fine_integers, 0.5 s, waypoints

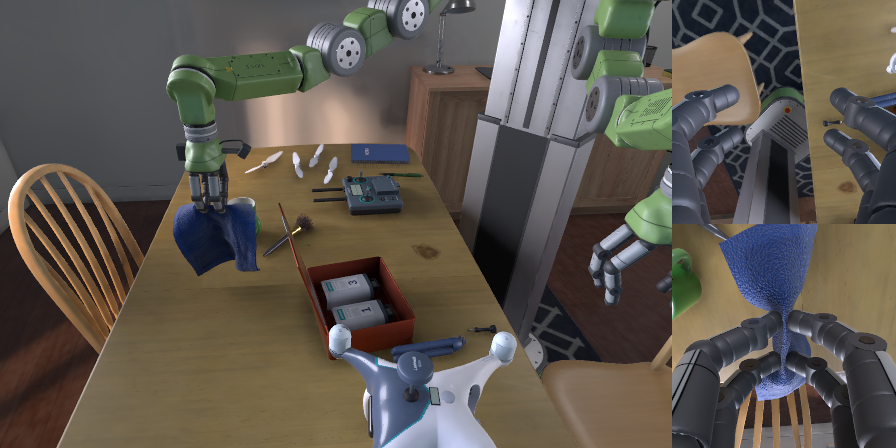R 676 -286 199, 0 1 -100, 68 73 1, 0, tips 18 -7 146, 18 9 146, -18 8 147, -18 -9 147. L 416 416 267, 0 -1 -100, 66 -75 1, 67, tips 18 41 146, 18 -41 147, -18 -42 147, -18 42 146. Camera 1032 475 672, -57 -62 -54, -74 68 0
67640,-28586,19866,-11543,-29215,-87,25,1798,-682,14637,1842,943,14607,-1842,753,14712,-1842,-921,14693,41593,41649,26723,29299,11146,7,6660,1847,4139,14617,1842,-4120,14657,-1842,-4196,14688,-1842,4174,14636

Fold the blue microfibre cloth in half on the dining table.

67615,-28575,22250,-11550,-29208,-87,0,1815,2237,12691,1842,-3046,11819,-1842,-3418,11566,-1842,3175,11698,41511,41644,29067,29295,11152,4,6672,1846,4116,14618,1842,-4164,14658,-1842,-4166,14686,-1842,4141,14634
